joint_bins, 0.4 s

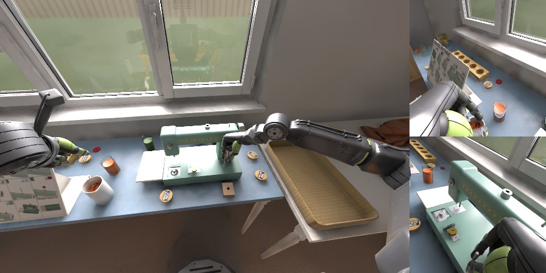R joints 75 59 -80 113 84 -49 29, 452 -131 197, -18 30 -94, 85 52 0, 0, tips 15 38 124, 17 55 126, 6 44 66, -10 41 59, -21 40 54. L joints 80 73 -63 140 53 -109 134, 420 322 322, 48 -17 -86, -34 -94 0, 2, tips 15 -34 124, 16 -60 125, 7 -43 74, -10 -40 66, -21 -39 59. Torso joints 421. Base. Camera 105 -9 637, 73 -8 -68, -11 -99 0

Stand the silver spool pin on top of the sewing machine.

162 94 147 90 153 87 129 0 128 128 128 128 128 128 128 128 128 128 128 128 128 128 128 128 128 128 128 128 128 128 6 128 128 128 128 128 128 128 128 128 128 128 128 128 128 128 128 128 128 128
